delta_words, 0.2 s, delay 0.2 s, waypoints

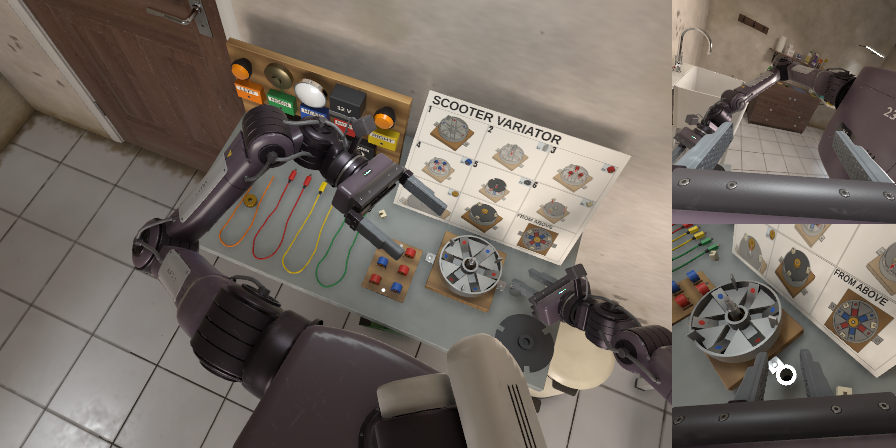R 397 1009 321, -37 68 63, 87 0 50, 34. L 111 655 289, 74 7 -67, -62 -31 -72, 110. Base. Camera 1093, -1 91 41, 100 1 0

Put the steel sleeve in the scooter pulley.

R right 3 down 8 near 2 tipaway 0 open 12 L near 1 tipaway 0 B500501500
